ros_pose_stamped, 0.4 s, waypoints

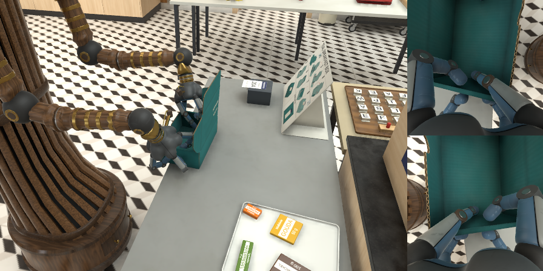R 661 -89 21, 25 45 -85, 68 -71 -18, 15, tips 0 -1 179, 34 0 132, 0 34 132, -34 0 132. L 669 117 32, 27 -43 -86, -74 -66 10, 14, tips 0 0 179, 34 0 132, 0 -34 132, -34 0 132. Base. Camera 967 -992 841, -18 78 -60, 97 23 0
right_pose: {position: {x: 0.6612, y: -0.0888, z: 0.0207}, orientation: {x: -0.902, y: -0.338, z: -0.206, w: 0.174}}
right_gripper: {position: 0.0149}
right_thumb: {thumb_x: 0.0000, thumb_y: -0.0006, thumb_z: 0.1785}
right_index: {index_x: 0.0342, index_y: 0.0004, index_z: 0.1321}
right_middle: {middle_x: 0.0003, middle_y: 0.0339, middle_z: 0.1318}
right_ring: {ring_x: -0.0341, ring_y: -0.0001, ring_z: 0.1319}
left_pose: {position: {x: 0.6689, y: 0.1167, z: 0.0324}, orientation: {x: 0.885, y: -0.382, z: 0.217, w: 0.150}}
left_gripper: {position: 0.0143}
left_thumb: {thumb_x: 0.0000, thumb_y: -0.0003, thumb_z: 0.1785}
left_index: {index_x: 0.0342, index_y: 0.0001, index_z: 0.1321}
left_middle: {middle_x: 0.0003, middle_y: -0.0342, middle_z: 0.1318}
left_ring: {ring_x: -0.0341, ring_y: 0.0000, ring_z: 0.1320}
base: {forward: 0.0000, left: 0.0000, turn_left: 0.000}

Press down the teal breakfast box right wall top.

right_pose: {position: {x: 0.6580, y: -0.0884, z: 0.0114}, orientation: {x: -0.902, y: -0.339, z: -0.202, w: 0.176}}
right_gripper: {position: 0.0239}
right_thumb: {thumb_x: 0.0000, thumb_y: -0.0100, thumb_z: 0.1834}
right_index: {index_x: 0.0338, index_y: -0.0001, index_z: 0.1319}
right_middle: {middle_x: 0.0003, middle_y: 0.0341, middle_z: 0.1317}
right_ring: {ring_x: -0.0342, ring_y: 0.0000, ring_z: 0.1318}
left_pose: {position: {x: 0.6679, y: 0.1188, z: 0.0125}, orientation: {x: 0.887, y: -0.380, z: 0.217, w: 0.149}}
left_gripper: {position: 0.0148}
left_index: {index_x: 0.0341, index_y: 0.0000, index_z: 0.1320}
left_middle: {middle_x: 0.0003, middle_y: -0.0343, middle_z: 0.1317}
left_ring: {ring_x: -0.0342, ring_y: -0.0005, ring_z: 0.1320}
base: {forward: 0.0000, left: 0.0001, turn_left: 0.000}
